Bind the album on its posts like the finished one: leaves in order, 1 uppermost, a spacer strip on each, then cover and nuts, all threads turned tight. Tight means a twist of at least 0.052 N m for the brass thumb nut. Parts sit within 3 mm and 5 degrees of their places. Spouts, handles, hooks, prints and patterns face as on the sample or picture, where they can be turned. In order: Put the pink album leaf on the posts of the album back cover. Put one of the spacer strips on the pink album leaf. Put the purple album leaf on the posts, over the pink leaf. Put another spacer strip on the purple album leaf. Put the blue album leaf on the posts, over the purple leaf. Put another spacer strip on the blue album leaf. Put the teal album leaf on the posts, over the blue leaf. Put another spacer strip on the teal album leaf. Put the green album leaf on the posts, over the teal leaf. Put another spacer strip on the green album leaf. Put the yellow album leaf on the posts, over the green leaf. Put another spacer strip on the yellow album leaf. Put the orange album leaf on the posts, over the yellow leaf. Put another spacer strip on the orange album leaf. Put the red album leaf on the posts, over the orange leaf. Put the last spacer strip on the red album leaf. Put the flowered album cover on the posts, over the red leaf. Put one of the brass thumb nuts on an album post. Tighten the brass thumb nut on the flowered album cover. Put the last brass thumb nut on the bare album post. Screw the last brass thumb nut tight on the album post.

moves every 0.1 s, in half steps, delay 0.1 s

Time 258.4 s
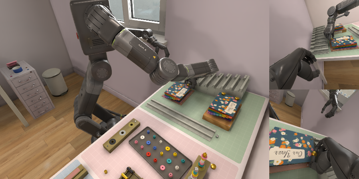C537 R580650450499600504478495598006t518531606i518562607m507543566r491540558l479540553e527585391 L546632514505593463407518532031t515476624i521430625m504431625r488430622l472428609e454591580

R496498499502602499500e437516432
R496498501502594500500e433536464
R496498501500592500500i501494498m500501499r500502499l500501499e425556493
R496500501500592498500
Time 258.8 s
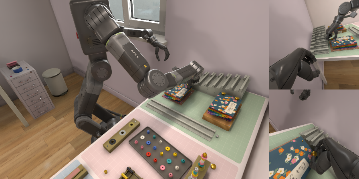C537 R580650449502600504546495589006t518532606i518562607m507543564r490541557l479541552e513589376 L546632514505593463407518532031t515476624i521430625m504431625r488430622l472428609e454591580

R496498501500594498500e433566535
R498498501500600498500
R498498501500610500500
R498498501498618500500
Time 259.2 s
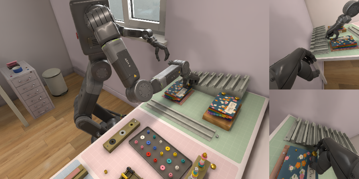C537 R580650449504600503591495541006t518532606i518562608m507544563r490542556l478542551e500602382 L546632514505593463407518532031t515476624i521430625m504431625r488430622l472428609e454591580

R498498501498624500500
R497500503498628500500e501528632
R497500503498626500500e547496601
R500498502496618499500e558482595
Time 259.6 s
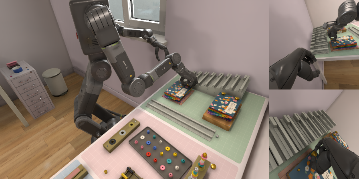C537 R579650449504600499591496459006t517532606i518562608m507544563r490542556l478542551e493613406 L545632514505593463407518532031t515476624i521430625m504431625r488430622l472428609e454591580

R500498502496598499500t501503499i501496498
R498498501498562500500t500501500i500499500
R498498501498512500500t500499500i500501500
R499498498500454502500t500498500i500501500
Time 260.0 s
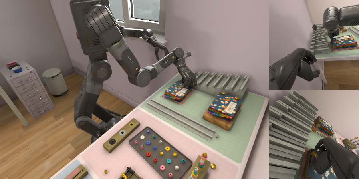C537 R579650449503600496555494417007t517531606i518563608m507544563r490542556l478542551e501610423 L546632514505593463407518532031t515476624i521430625m504431625r488430622l472428609e454591580

R501498496500410502500t500497500i500501499e479508396
R499498496500386500500t500497501i500502500
R499498498500374500500t500496500i500504500
R500498500502370500500m500500501e507458351
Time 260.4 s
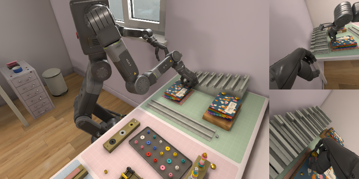C537 R579650449505600497593495464011t517528607i518565608m507544563r490542556l478542551e498611407 L545632514505593463407518532031t515476624i521430625m504431625r488430622l472428609e454591580

R500498500502374500500i499502500m500499505r500498503l500499504
R502498499502386500500m500500506r500498506l500499503
R500498500502394500500m500500506r500499505l501498506
R502496500502406500500m500500506r500500503
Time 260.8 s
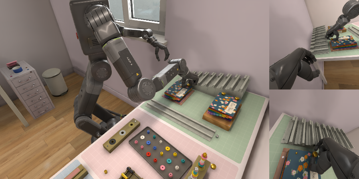C537 R579651449504600501589496545015t517526606i517568608m507544568r490540560l478540554e502601381 L546632514505593463407518532031t515476624i521430625m504431625r488430622l472428609e454591580

R502496499504414501500r500500502l500500503
R502496499504420501500r500500502l500500502
R502496499502420500500r500500502
R502496500502420500500r500500502
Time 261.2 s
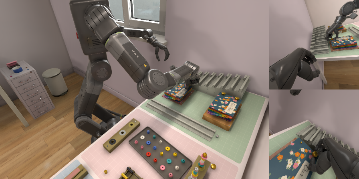C537 R579651449502600504548495588015t517526606i517568608m507543573r490540564l478539559e513587373 L546632514505593463407518532031t515476624i521430625m504431625r488430622l472428609e454591580

R501496502502418500500m500500501r500500502
R499496504502408499500
R499496504500390498500
R497496503500380500500t500505500i501495500l500500501
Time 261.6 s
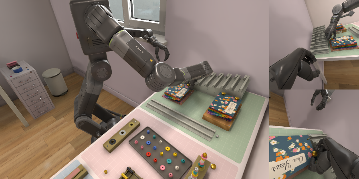C537 R580651449500600505490495599015t517526606i517568608m507543574r490540566l479539559e522585381 L546632514505593463407518532031t515476624i521430625m504431625r488430622l472428609e454591580

R499496506500382500500
R497496503500412500500i500495500
R498496501498454500500t500502500i500496500
R497496497t500498499i500499499
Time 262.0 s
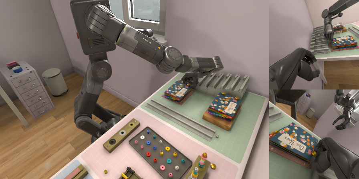C537 R580650450496600505428494570008t517530607i518563608m507543574r490540566l478539560e534579405 L546632514505593463407518532031t515476624i521430625m504431625r488430622l472428609e454591580

Rt500500499i501497498m500500499r500500499l501500499
R497498497500500500500t500503498i501495497m500500497r500500497l501500497
Rt500505498
Rt500504499m500500497r500500497l501500497
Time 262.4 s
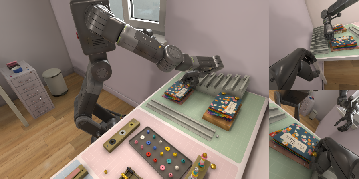C537 R579650450496600504427494568007t517530606i518561607m507544572r490540564l479539558e535579408 L545632514505593463407518532031t515476624i521430625m504431625r488430622l472428609e454591580

Rt500501500i500497499m500500497r500500497l500500498
R498498500500530500500m500500497l500500498
R499500498500570500500m500500497r500501498l500501498e464524406
R500500494500604500500
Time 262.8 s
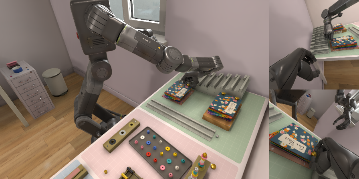C537 R580650450497600504436495576007t518531606i518561607m507544569r490540561l479539555e535579406 L546632514505593463407518532031t515476624i521430625m504431625r488430622l472428609e454591580

R500498494500620500500t500502499i501496499m500501498r500501499
R499498496500614500500i501495499m500501498r499501498l500501499
R497498497500604498500t500503499i501494498m500501498l500501498
R496500499500594498500i501493497m500500497r500501498e445514441
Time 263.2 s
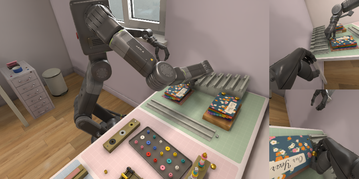C537 R580650449500600504507496600007t517531606i518562608m507545566r490541559l479541554e522585382 L545632514505593463407518532031t515476624i521430625m504431625r488430622l472428609e454591580

R496500501502588499500t500504498m500500498r500501498l500500498e438538470
R496500501502588499500t501504498m500500498r500501498e428562498
R496500501500588498500
R496500501498592500500l500501499e434572541
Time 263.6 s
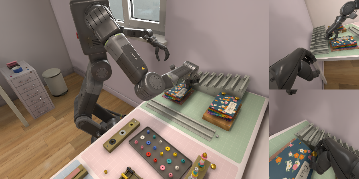C537 R580650449503600504564495577006t517531606i518561608m507545563r490543557l478541551e510591374 L546632514505593463407518532031t515476624i521430625m504431625r488430622l472428609e454591580

R498498501498598500500
R498498501499608498500
R498500501499618498500
R496498501499610498500
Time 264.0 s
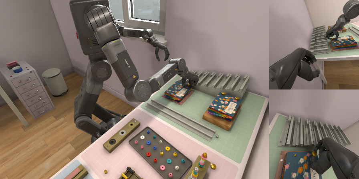C537 R580650449505600501598495519006t518531606i518561608m507545563r490543556l478542551e498605385 L546632514505593463407518532031t515476624i521430625m504431625r488430622l472428609e454591580

R498498501498580500500
R498500501498554500500
R498500501498544501500e510504550
R498500501498542501500e522498536
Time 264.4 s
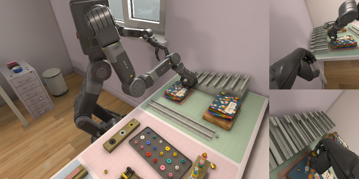C537 R579650449506600499594494467006t518531606i518561608m507545563r490543556l478542551e493613405 L546632514505593463407518532031t515476624i521430625m504431625r488430622l472428609e454591580

R499498504498542501500e530492526
R497500503498556501500e544484532
R500498502500580500500e548480564
R500498502498578500500t500502499i501496498
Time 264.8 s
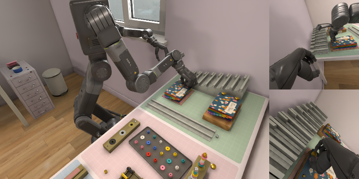C537 R579650449504600497577495436006t518531606i518561608m507545563r490543556l478542551e498611411 L545632514505593463407518532031t515476624i521430625m504431625r488430622l472428609e454591580

R499498504498550501500t499500500i500499500
R498498501498498501500t500499500i500501500
R499498498500444500500t501498500i500501500
R499500496500402500500t501497500i500502499e477506387
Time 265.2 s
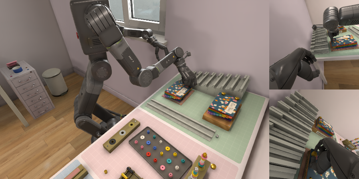C537 R579650449503600495562494422008t517531607i518563609m507545563r490543556l478542551e503609420 L546632514505593462407518532031t515476624i521430625m504431625r488430622l472428609e454591580

R501500496500382500500t500496501i500502500
R500500498500374500500t499496500i499505500m500499504r500499502l500498503
R500498500502374500500i499504500m500498507r500498506l500499503e511450360
R500496500502378500500m500499508l500499503
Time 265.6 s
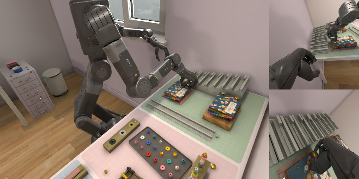C537 R579651449506600499599494490014t517526607i517567608m507544565r490542557l478541552e499608396 L545632514505593463407518532031t515476624i521430625m504431625r488430622l472428609e454591580

R500498500502386500500m500500506l501498504
R502498500502394500500m500501504r500500502
R502496499502408500500r500500502l501499503
R505494497502418500500m499500502r500500502
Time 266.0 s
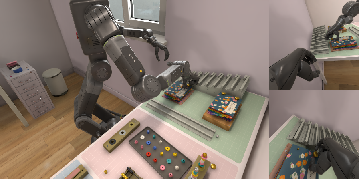C537 R579651450504600502578495563015t517525606i517568608m507544573r490541563l478539557e507594375 L546632514505593463407518532031t515476624i521430625m504431625r488430622l472428609e454591580

R502496499502426500500r500500502l500500502
R504496499502426500500m500500501r500500502
R504498501502422500500l500500502
R501496502502420500500
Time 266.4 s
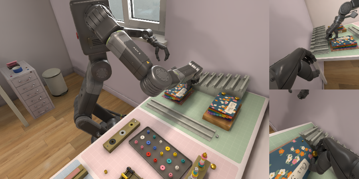C537 R580651449502600504536495593015t517525606i517569608m506543574r490541565l478539559e516584373 L546632514505593463407518532031t515476624i521430625m504431625r488430622l472428609e454591580

R499496504500412500500
R499496504500394498500
R499496506500382498500t501505500i501495500
R497496503500384500500
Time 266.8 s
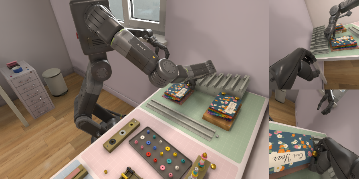C537 R580651450499600505471495596015t517525606i517568608m506544574r490541566l478539560e525583385 L546632514505593463407518532031t515476624i521430625m504431625r488430622l472428609e454591580

R497496503500406502500i501495500
R498496501500448502500t500502500i500496500
R496496499498482500500t500499500i500499500
Rt499499499i500498499m500500499l501500499
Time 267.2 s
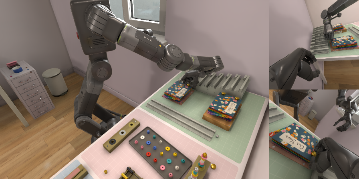C537 R580650450495600505427493568008t518530607i518563608m506544574r490541566l478539560e536578408 L546632514505593463407518532031t515476624i521430625m504431625r488430622l472428609e454591580

Rt500501498i501497498m500500497r500500497l501500497
R499500498500504500500t500501499i501498499
R500500498500538500500t500502499i500497499m500500497r500500497l500500497e484510449
R500500498498578500500t500502500m500500497r500500497
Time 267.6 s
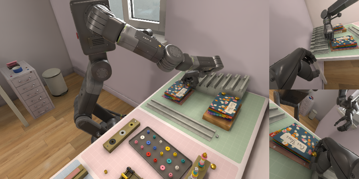C537 R579650450496600504428494570008t518529606i518562607m507544572r490540563l479539557e536578408 L546632514505593463407518532031t515476624i521430625m504431625r488430622l472428609e454591580

R498498493500608500500i500496499m500500497l500501498
R497498495500618498500t500502500m500500497r500501497l501501498
R497498495502610499500t500503498i501495498m500500497l501501498e438510395
R497498497502596499500m500500497r500501497l500501498
